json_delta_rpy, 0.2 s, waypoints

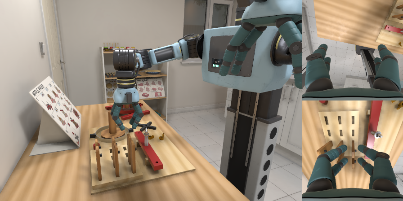R 506 -89 948, 1 0 -100, -98 21 -1, 23, tips 19 -20 131, 19 20 131, -19 20 132, -19 -20 131. L 409 292 1167, 0 0 -100, 0 -100 0, 112, tips 19 66 131, 19 -66 131, -19 -66 131, -19 66 131. Base. Camera 744 470 1212, -49 -82 -28, -86 51 0

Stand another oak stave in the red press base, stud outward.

{"right": {"position": {"x": 0.1, "y": -0.3, "z": -18.5}, "index": {"index_x": 0.0, "index_y": 0.0, "index_z": 0.1}, "middle": {"middle_x": 0.0, "middle_y": 0.0, "middle_z": -0.1}, "ring": {"ring_x": 0.0, "ring_y": 0.1, "ring_z": 0.0}}, "left": {"position": {"x": -0.1, "y": 0.2, "z": 0.0}}, "base": {"forward": -0.2, "left": -0.1, "turn_left": 0.0}}
